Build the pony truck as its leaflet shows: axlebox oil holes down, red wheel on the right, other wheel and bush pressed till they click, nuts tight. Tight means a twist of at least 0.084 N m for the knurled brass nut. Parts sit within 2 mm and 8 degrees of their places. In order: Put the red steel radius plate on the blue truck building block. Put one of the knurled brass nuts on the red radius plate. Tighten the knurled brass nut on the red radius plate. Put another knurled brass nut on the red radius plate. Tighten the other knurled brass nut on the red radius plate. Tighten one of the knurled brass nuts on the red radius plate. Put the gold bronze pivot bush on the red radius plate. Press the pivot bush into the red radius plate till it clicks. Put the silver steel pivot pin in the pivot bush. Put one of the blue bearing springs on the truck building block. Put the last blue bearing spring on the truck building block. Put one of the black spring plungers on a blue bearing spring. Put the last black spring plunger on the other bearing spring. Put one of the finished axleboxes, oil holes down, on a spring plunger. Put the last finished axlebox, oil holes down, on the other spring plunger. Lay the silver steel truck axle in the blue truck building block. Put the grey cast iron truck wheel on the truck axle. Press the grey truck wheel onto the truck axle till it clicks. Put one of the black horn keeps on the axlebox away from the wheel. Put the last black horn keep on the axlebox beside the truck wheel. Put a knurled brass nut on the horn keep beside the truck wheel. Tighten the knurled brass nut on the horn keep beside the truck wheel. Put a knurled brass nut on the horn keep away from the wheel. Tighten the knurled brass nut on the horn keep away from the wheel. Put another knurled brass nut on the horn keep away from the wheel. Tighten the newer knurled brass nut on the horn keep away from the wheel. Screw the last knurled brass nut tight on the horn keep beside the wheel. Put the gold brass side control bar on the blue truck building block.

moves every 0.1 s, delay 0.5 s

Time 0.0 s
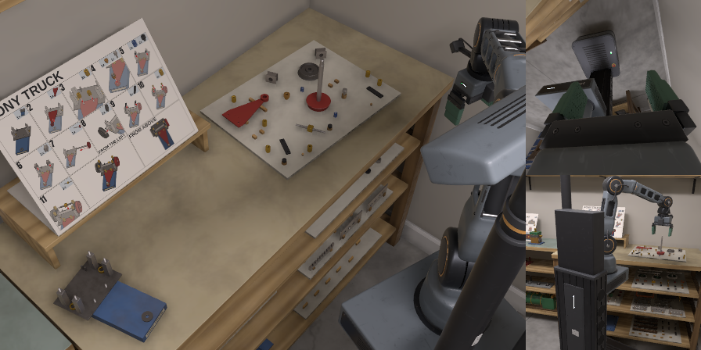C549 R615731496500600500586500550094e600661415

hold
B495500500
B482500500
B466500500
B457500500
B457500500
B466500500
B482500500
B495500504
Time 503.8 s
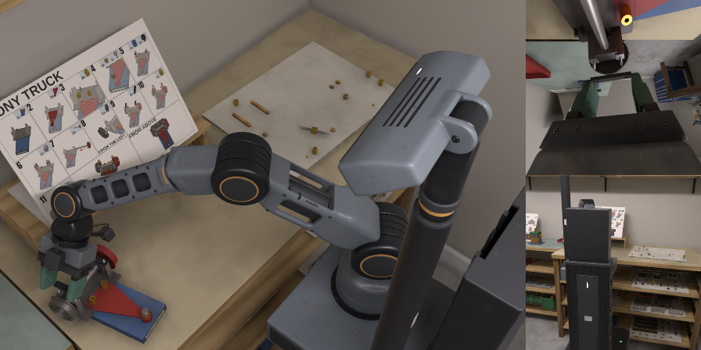C549 R401767405475583450590501456053e492694421

hold
hold
R500501500
R500503500
R500505501500500499500
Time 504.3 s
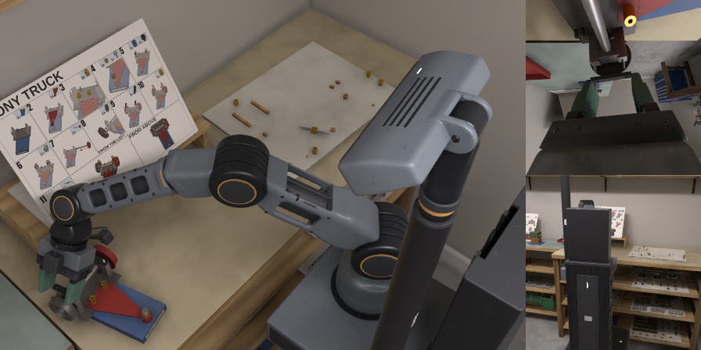C549 R400768404474583450590501456053e491695421

R500505501
R499505500
R500504500
R500503500
R500504500
hold
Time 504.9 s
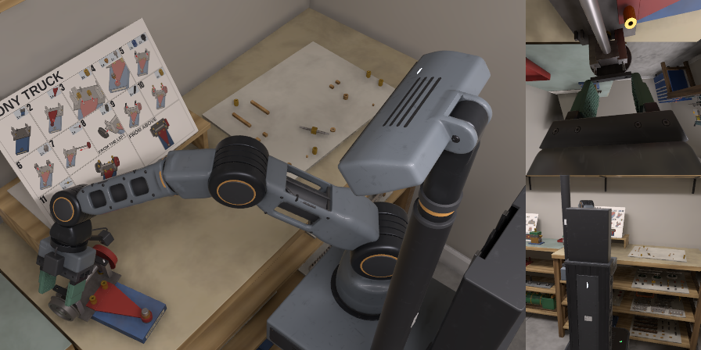C549 R400769404475583450590501456053e491696421

hold
hold
R500501500
R500502500
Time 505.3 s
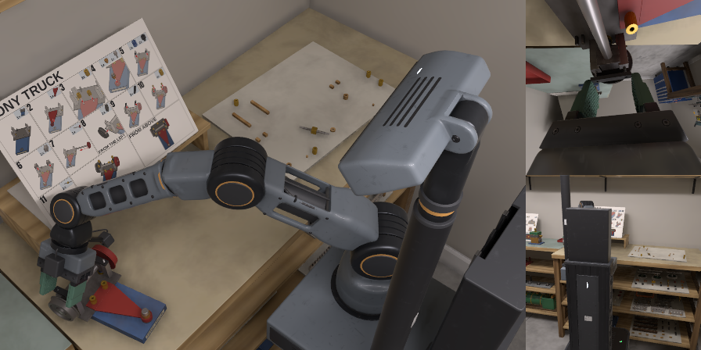C549 R400771405475583450590500456053e490697421

R500504500
R500504500
R500503500
R500502500
hold
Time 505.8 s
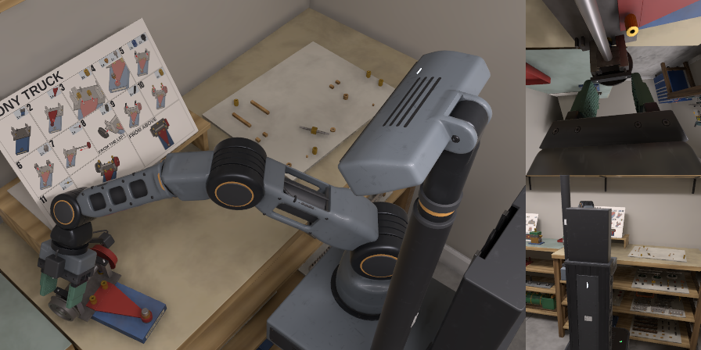C549 R400771405475583450590500456053e490697421

hold
R500500500500500500510
hold
hold
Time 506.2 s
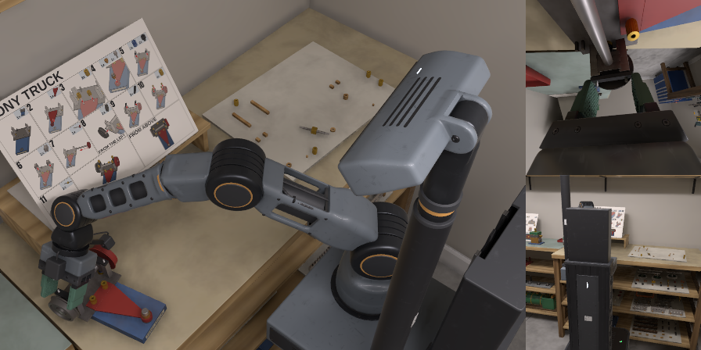C549 R400773405475583450590500456053e490698422

hold
hold
R500500500
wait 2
R500496500
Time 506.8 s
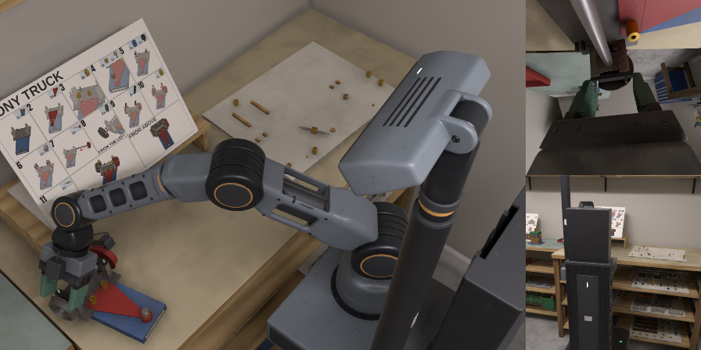C549 R400773405475583450590501456061e490698421

R502491502
R507486508
R515484516501498501495
R527487528503494503500
R538493539506490504500
R546498546509484506495
R549500549512479507495
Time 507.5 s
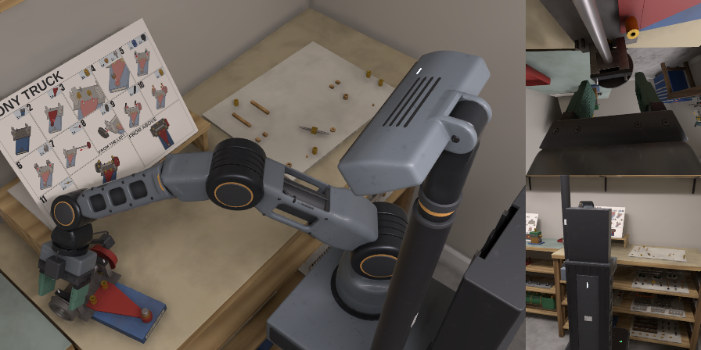C549 R400771405475583450590501456063e490697422

R550501550513476508495
R551501550513475507495
R551502549513475506495
R551503549513475506495
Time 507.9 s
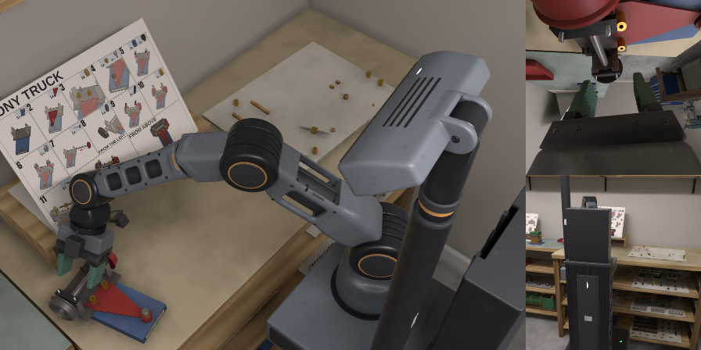C549 R411767416476584452593506463058e498687426

R551503550513474505495
R551503550513474505495
R551504550512473504495
R551504550511473503495
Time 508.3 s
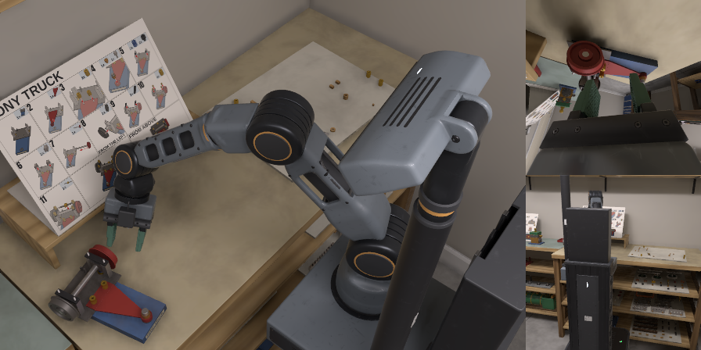C549 R432767436480589460598521497048e510677432

R551504550511473502495
R551503550511473501495
R552504550511473501500
R551504550511473500500
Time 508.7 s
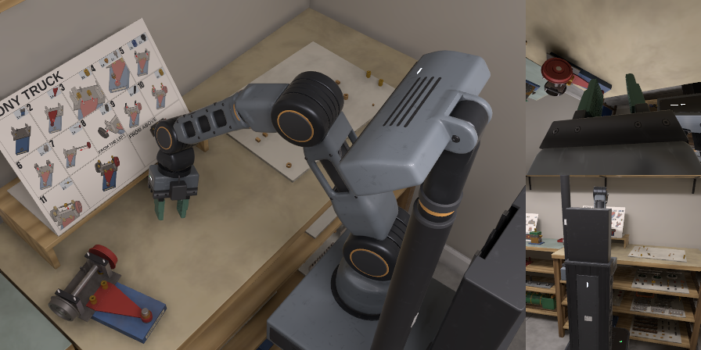C549 R453768456485594471590526536038e521672436

R551504550510473499500
R551504551510472498500
R551504551509472498500
R551504551509472497500
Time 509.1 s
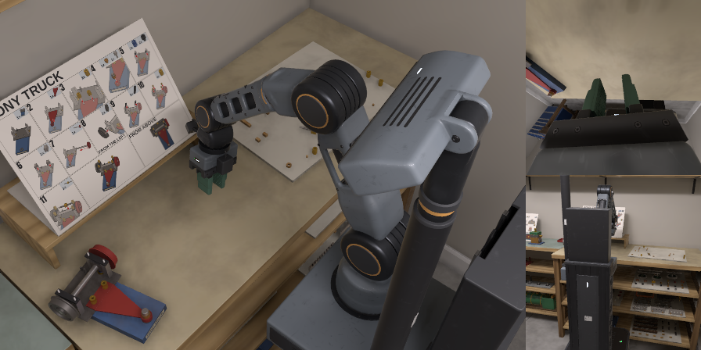C549 R475769477490598480567521571028e529669440

R551504550509472496500
R551505551508472496500
R551505551508472495500
R551505551508472494500
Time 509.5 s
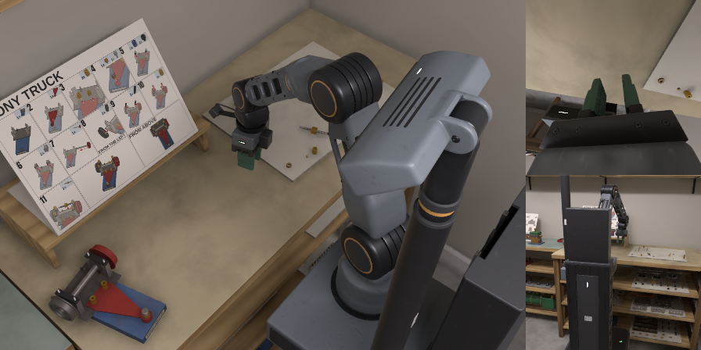C549 R496771497496600492534509593028e536669446

R551505551507473493500
R551505551507473492500
R550506551506473492500
R550505550506473491500
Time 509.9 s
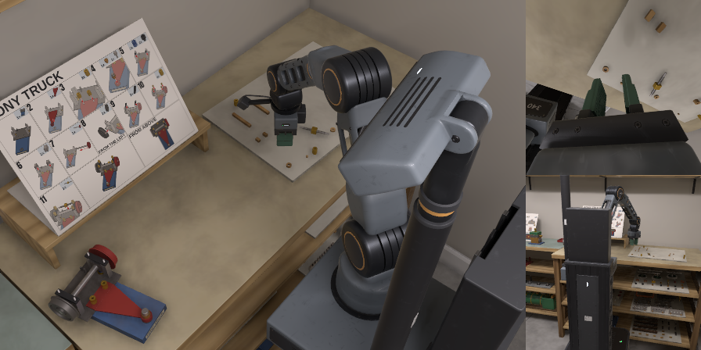C549 R518772518501600502495498600028e541671453

R551506551506473490500
R550506551506473490500
R549507551505475490500
R548508550504478491500
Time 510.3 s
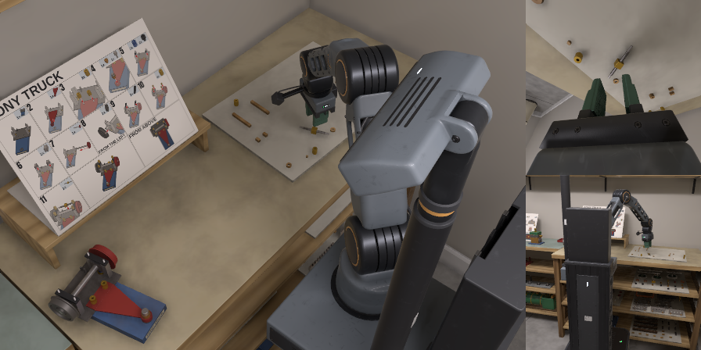C549 R539774539507599513456491589028e548677463

R545509547503484493500
R541510544502490495500
R533510537
R525510530
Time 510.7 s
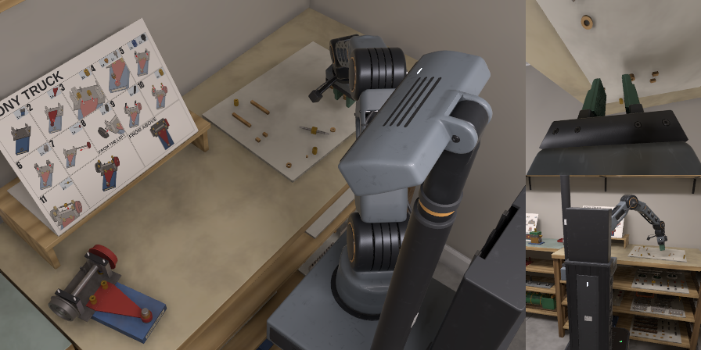C549 R560777559512596524424493565028e555686474

R515508520
R508506512
R503503506
R501501502
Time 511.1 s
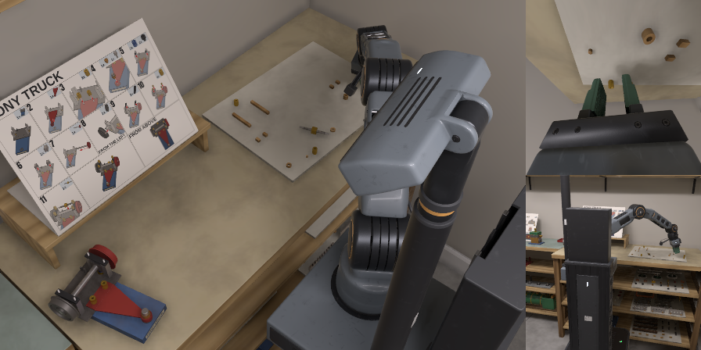C549 R579780578515594530411500545028e563702485

hold
hold
hold
R500503500
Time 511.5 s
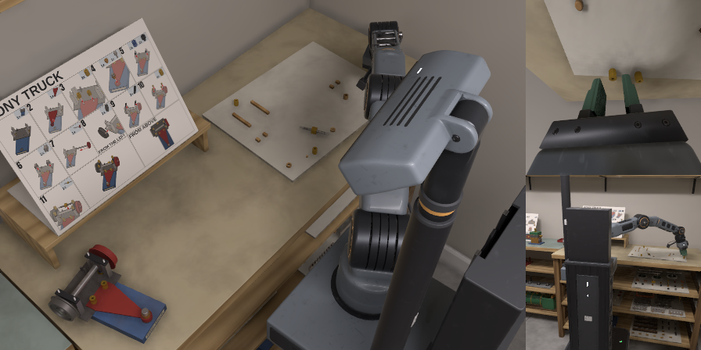C549 R587783587515594531410500544028e567717490

R500506500500499500500
R500510500
R500512500
R500510500
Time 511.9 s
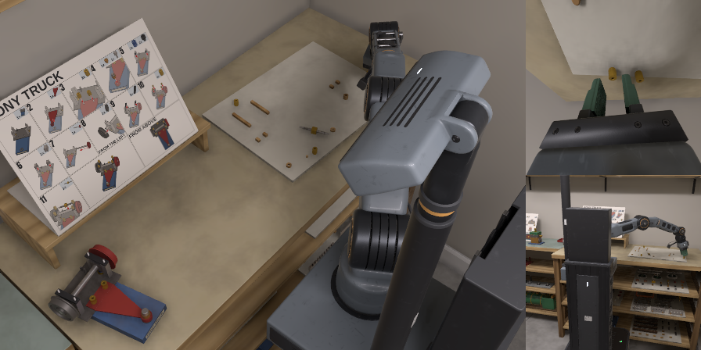C549 R587784588516594531410500544028e567718491

R500506500
hold
hold
R500500500500500500496
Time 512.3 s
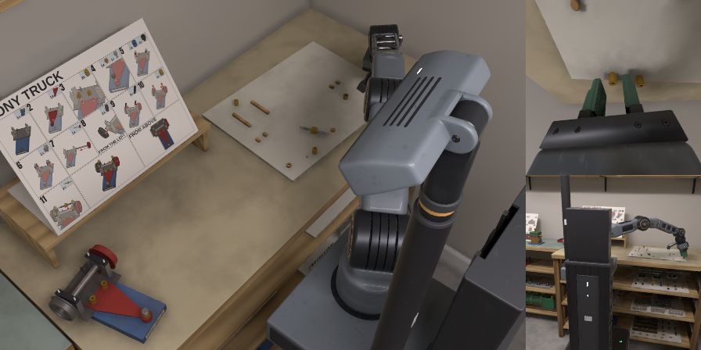C549 R587787588515594531410500543028e567719491

hold
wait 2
R500500500500500500496
hold
R500500500500500500496
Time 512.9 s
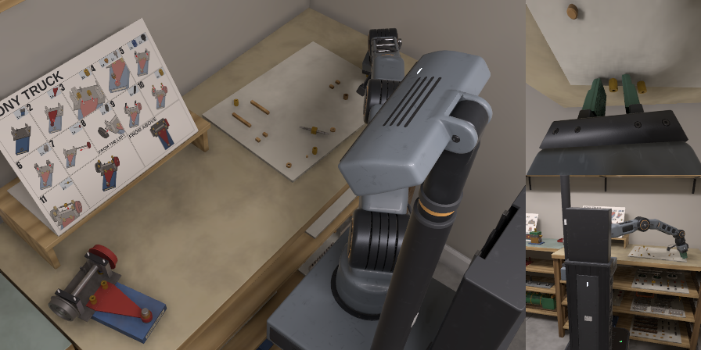C549 R587789588515594531410500543028e567720491

hold
R500499500500500500496
hold
R500500500500500500497
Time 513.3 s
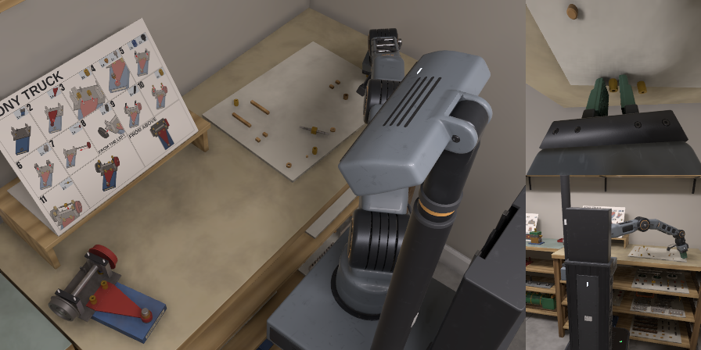C549 R587789588515594531410500543021e567720491

hold
R500500500500500500497
R500500500500500499497
R500500500500500499497
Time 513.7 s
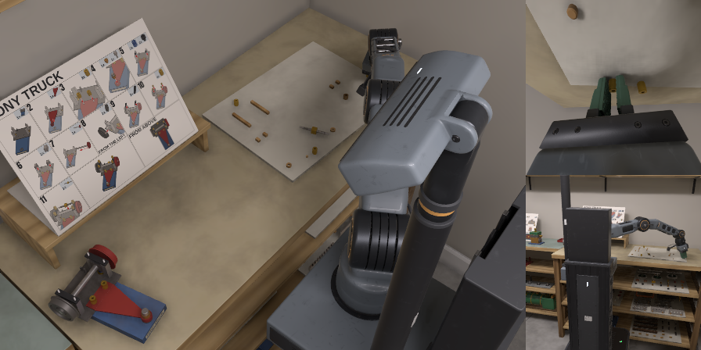C549 R587789588515594531410500543013e567720491

R499500500500500500497
R500500500500500500497
R500499500
R499497499
R497494497
R491490490500501501500
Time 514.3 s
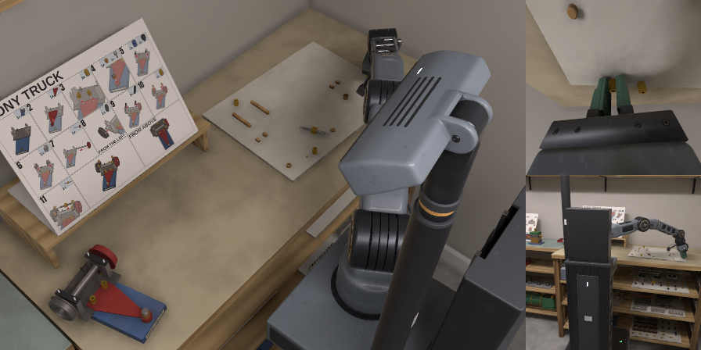C549 R587789588516594531410501543012e567720491

R484487482500502501500
R473485471499507502500
R463486463498512504500
R457487457497518505500
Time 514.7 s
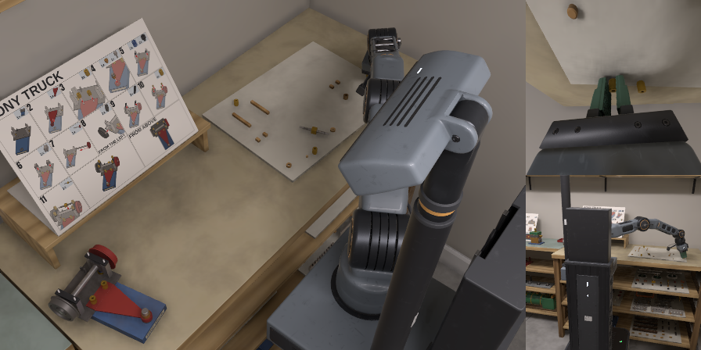C549 R587788588516594531410501543012e567720491

R453489453496522506500
R451490452496524506500
R450491451496525506500
R450491451495525506500
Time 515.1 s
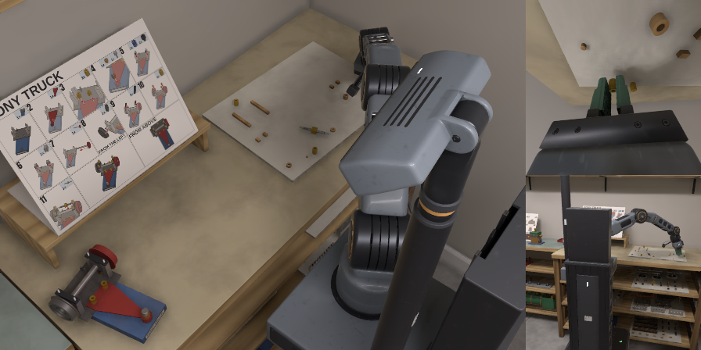C549 R578783579516594530413499549012e563706487

R450492451495526505500
R450492452496526504500
R449492452496526504500
R449492451496526504500
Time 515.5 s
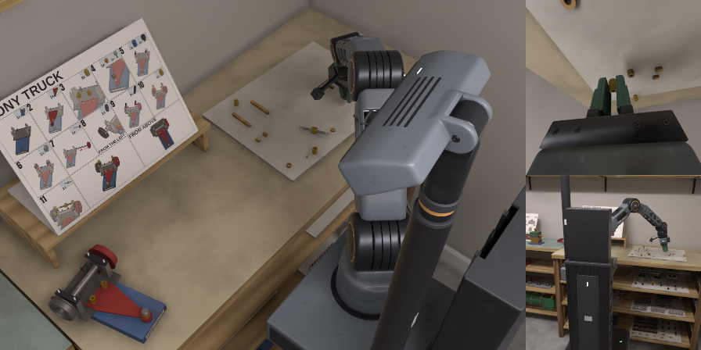C549 R558778559516596521433495574012e554689477

R449493451496526503500
R449494451495525502500
R448494452495526502500
R448493452496526502500
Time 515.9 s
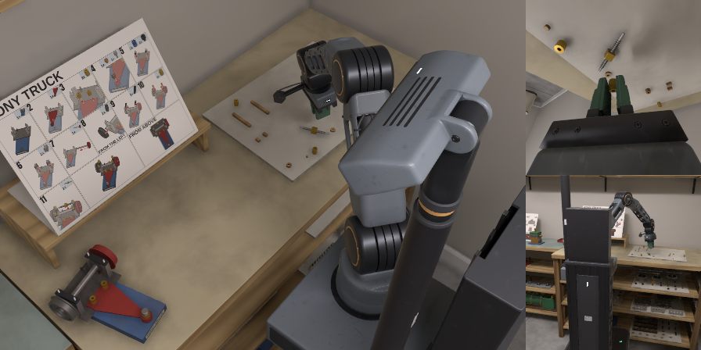C549 R537775539515598511464495593012e546679466

R448493452496526501500
R449494451496526501500
R448494452496526500500
R448494452496525500500
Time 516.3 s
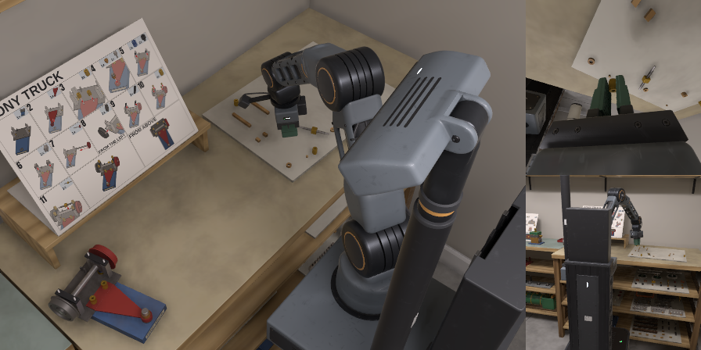C549 R516772519513599500501500600012e539674456

R447495452496525500500
R448495452496526500500
R448495451496526499500
R448495451496526499500
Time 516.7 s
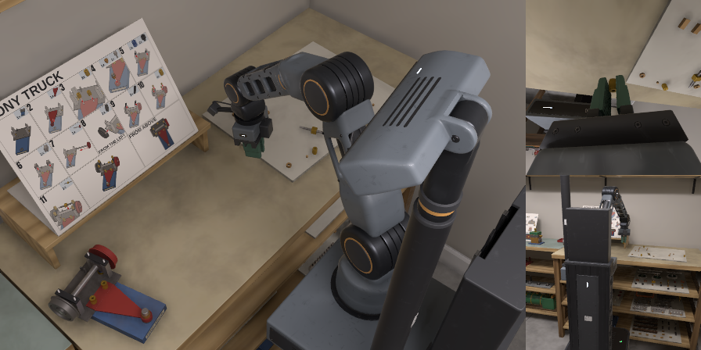C549 R495769499510599492537504593012e532671448

R447495452496525499500
R447496452496525498500
R447496452495525498500
R447497451495526498500
